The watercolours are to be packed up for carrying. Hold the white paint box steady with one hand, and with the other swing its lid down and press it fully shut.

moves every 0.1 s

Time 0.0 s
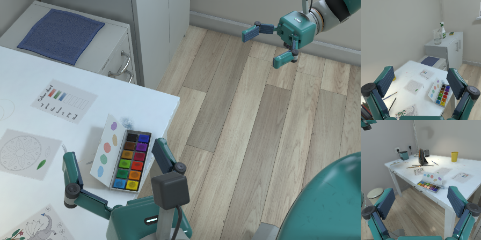C554 R545645401416507446447510584096e618577409 L484595307459507591588530537096e561547236

R500499500 L500499500
R495500497500501499500 L499506501499501500500
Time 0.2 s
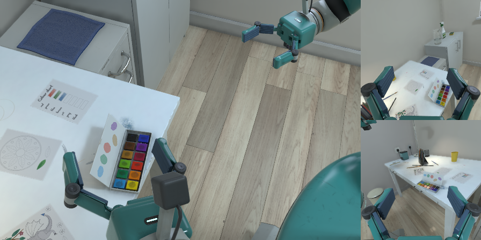C554 R544645401416507447447511584096e618577409 L484595307459507591588530537096e561547236

R488501492501502498500 L496518502498501499500
R479502486502502497500 L492532503497502497500
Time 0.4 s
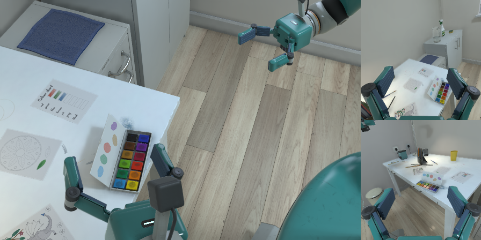C554 R541645399415509448449511585096e617576408 L482601308461509591589529535096e558547236

R471504481503503496500 L490544506496504497500
R467506480503505495500 L488550507496505497500
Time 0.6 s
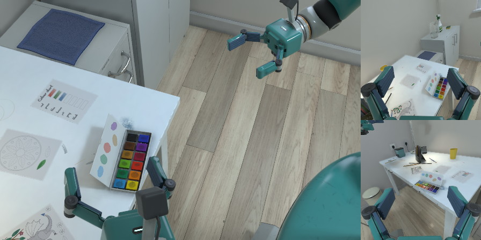C554 R534647394414513450451510587096e613575407 L480612310464513592591528531096e547548237

R467506480503505494500 L488550507495504496500
R468506480504505494500 L490550508494504496500
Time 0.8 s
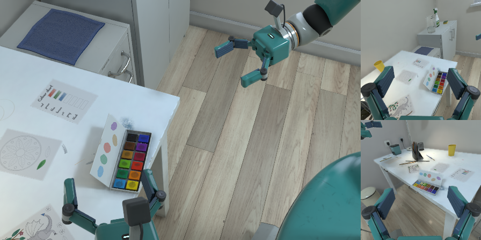C554 R526648390413518454455510589096e609574405 L477623311468518593592526527096e535552239

R468506480504505494500 L491550509494505496500
R466507481503505494500 L490550509494505496500
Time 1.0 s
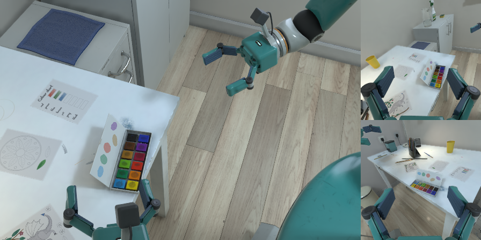C554 R519650385412523458459510591096e604572403 L475635313472523593594525522096e524557240

R466508481503506494500 L490550509494505496500
R467508482504506493500 L491550510493505495500
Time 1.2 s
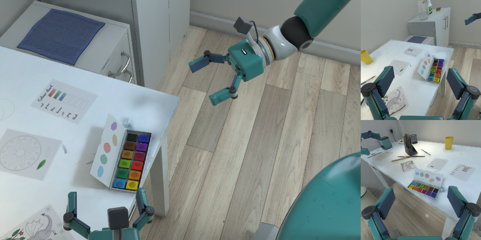C554 R511652381412529462463510593096e598572400 L473646316477528593596522517096e514563242

R467509483505506493500 L492549512493506495500
R467510484505506493500 L492549513492506495500
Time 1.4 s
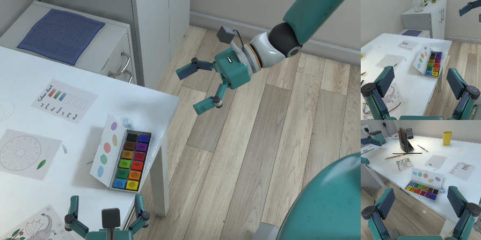C554 R504654377412535467468508594096e592571397 L471657319483533593597519511096e505570244

R466511485504507492500 L492549515491506494500
R466512485505508492500 L494547517491507494500
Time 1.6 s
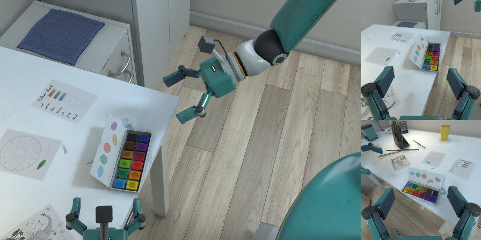C554 R496657374413541473473507596096e585571393 L469669322489540591599515505096e498578247

R467513487506508491500 L495547519490508493500
R469514490505507491500 L497543521490509493500
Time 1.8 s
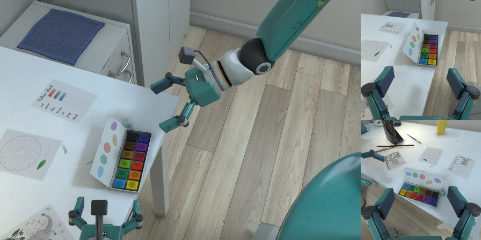C554 R489661371415548480479504598096e579572388 L468679327498547588599510497096e493585252

R473514492505507492500 L499536522490509493500
R479512495504507493500 L501526519491507494500
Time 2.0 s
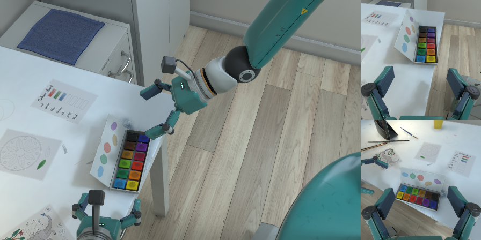C554 R483664369417554486484502599096e573573384 L468687332506553584599504490096e489591258

R486508497503505495500 L502516514493505496500
R493503499502503497500 L502507508495503498500
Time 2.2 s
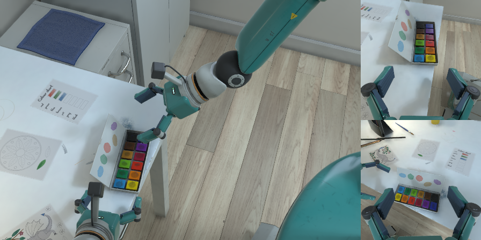C554 R480666369419557489487500599096e570574382 L468690334511557582599501486096e488594262

R498500500 L501501503498501499500
hold
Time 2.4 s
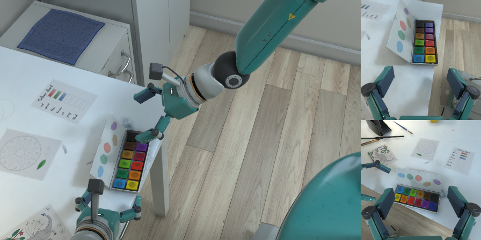C554 R480666369419558490488500599096e569574381 L468690335512557581599500486096e487594263

hold
L501498500
hold
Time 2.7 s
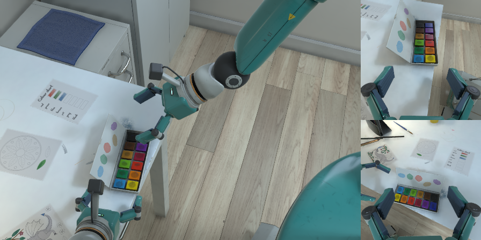C554 R480666369419558490488500599096e569574381 L468690335511557581599500486096e487594263

hold
R501497499 L501497500
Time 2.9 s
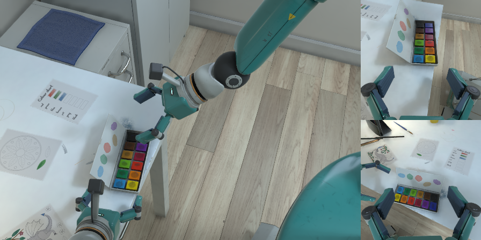C554 R480666369419558490488500599096e569574381 L468690335511557581599500486096e487594263

hold
hold
hold
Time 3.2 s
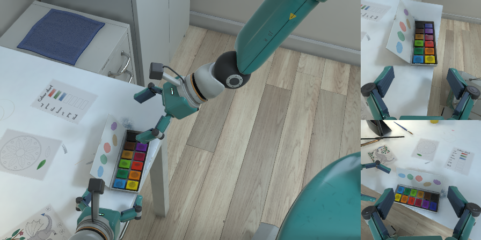C554 R480666369419557490488500599096e570574381 L468690335511557581599500486096e488594263

R498500500500500500492 L503505510
R496501501500500500476 L505512521
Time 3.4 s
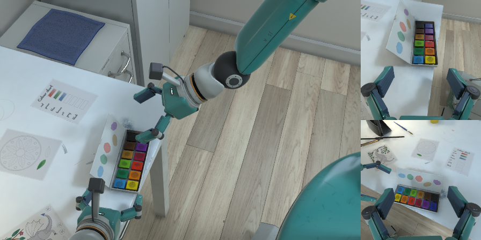C554 R480666369419557490488500599096e569574381 L469691337511557581599500486096e487595264

R494502502 L505514523
R492503502500500500460 L503511519
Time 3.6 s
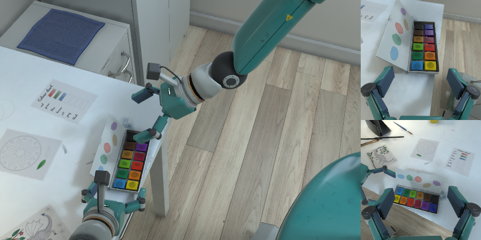C554 R478667369419558490488500599096e568575381 L470695342512557581599500486096e486598268

R491504501500500500460 L502506513
R491504501500500500460 L502504508500500500489
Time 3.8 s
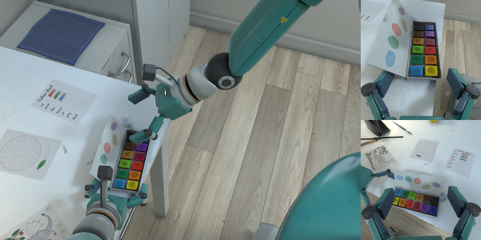C554 R476668370419558490488500599093e567577381 L470696345512557581599500486096e486600271

R491503501500500500460 L503501503
R491503501500500501460 L504499500500500500480
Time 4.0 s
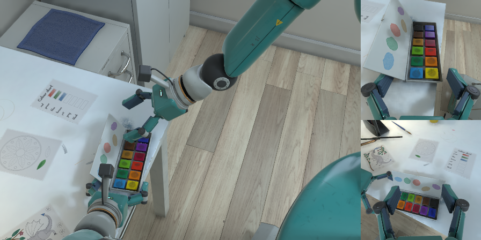C554 R474669370419558490488500599071e565578381 L471697346512557581599500486094e486601271

R492503501500499501460 L505498499
R492503502500500500460 L505499499500500500486
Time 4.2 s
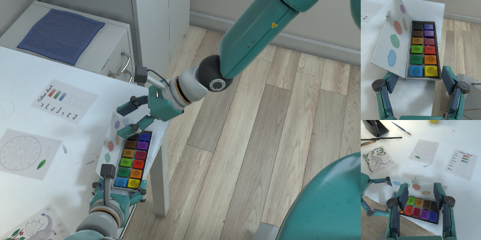C554 R472670370419557489487500599042e564580381 L472697346512557581599500486076e486600271

R492503502500500500460
R492502500501500500472 L501499499500500500495
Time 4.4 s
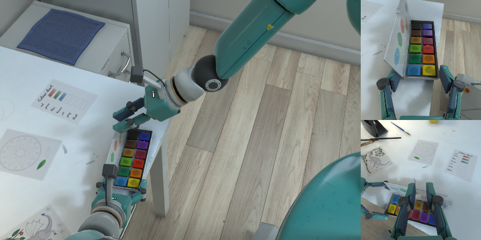C554 R470671371419557489487500599013e563582381 L472697346512557581599500486071e486600271

R494501500
R496500500
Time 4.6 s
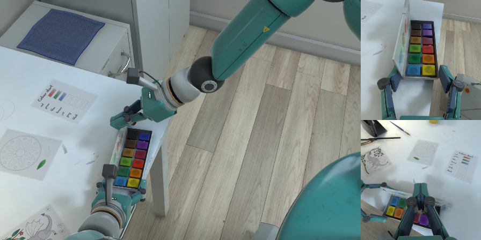C554 R469672371419557490488500599000e562582380 L472697346512557581599500486069e486600271

hold
hold
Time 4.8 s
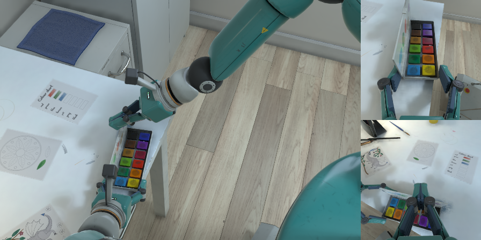C554 R468672371419557490488500599000e561583380 L472697346512557581599500486069e486600271

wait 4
L500499499
hold
hold
hold
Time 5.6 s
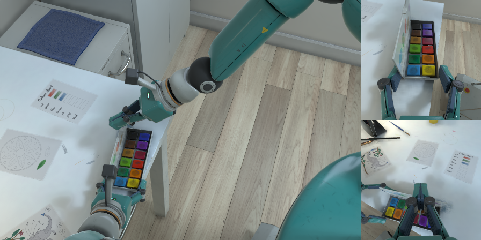C554 R468672371419557490488500599000e561583380 L472697346512557581599500486069e486600271

R493506502
R488513503499500500500
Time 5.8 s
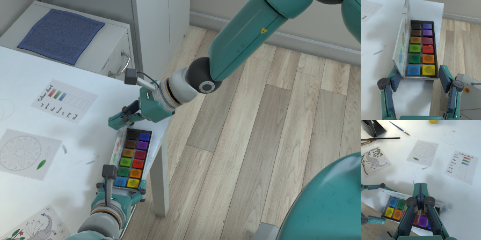C554 R467673371419557490488500599000e560584380 L472697346512557581599500486069e486600271

R494515502
R504512500
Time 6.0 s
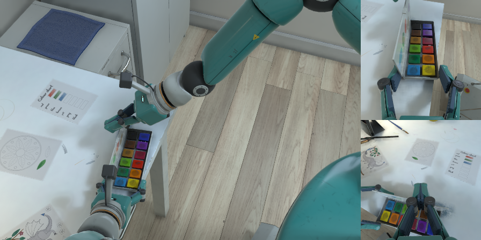C554 R465677372419557490488501599000e558588381 L472697346512557581599500486069e486600271

R513508498 L501499500
R519505497
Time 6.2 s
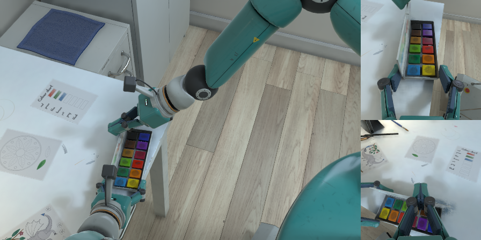C554 R467679371419557490488501599000e559588382 L472697346512557581599500486069e486600271

R520506497
R519508497
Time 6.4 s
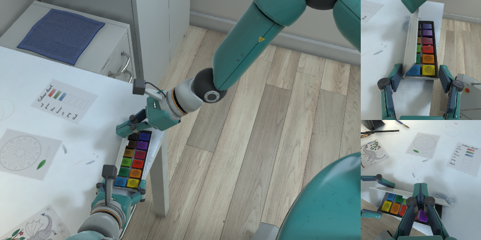C554 R472680371419557490488500599000e560588383 L472697346512557581599500486069e486600271

R517510497
R516512498
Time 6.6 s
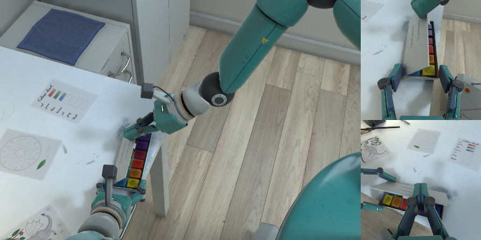C554 R476683370419557490488500599000e560588384 L472697346512557581599500486069e486600271

R513513498
R511514498
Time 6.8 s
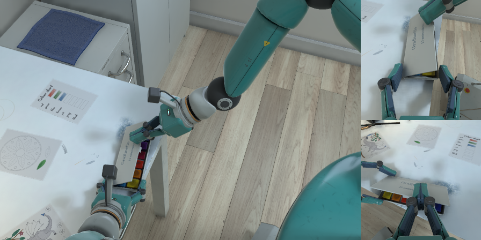C554 R479686370419557490488500599000e560590385 L472697346512557581599500486068e486600271

R508514498
R505514499 L500499500500500500495
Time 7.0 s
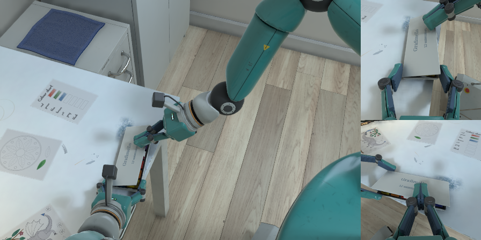C554 R480689370419557490488500599000e559592386 L472697346512557581599500486068e486600271

R503513499
R502510500
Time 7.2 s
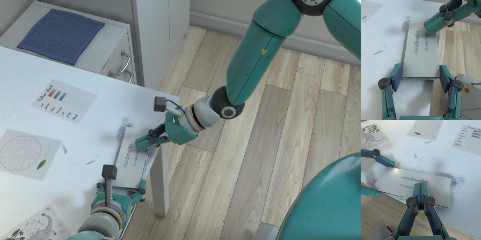C554 R481692370419557490488500599000e558594386 L472697346512557581599500486068e486600271

R501509500
R501510500
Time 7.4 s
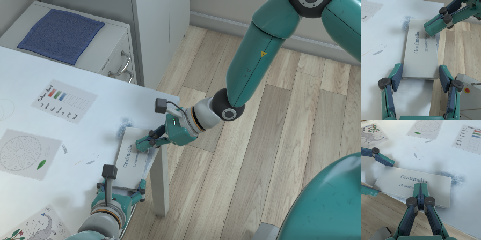C554 R481693370418556490488500599000e558596387 L472697346511557581599500486068e486600271

R501508500
L501499500500500500500
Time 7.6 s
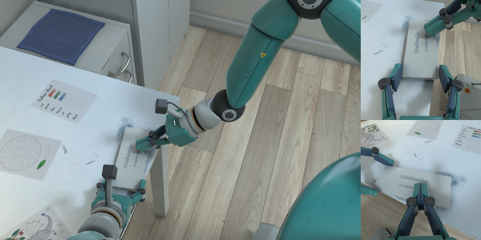C554 R481693370417556490488500599000e558596387 L472697346511557581599500486068e486600271

hold
hold
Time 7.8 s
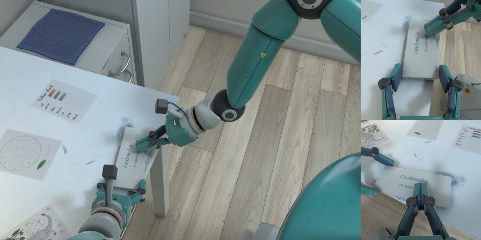C554 R481693370417555490487500599000e558596387 L472697346511557581599500487068e486600271

R501501499
R502493499500500498518 L500499500500500500522
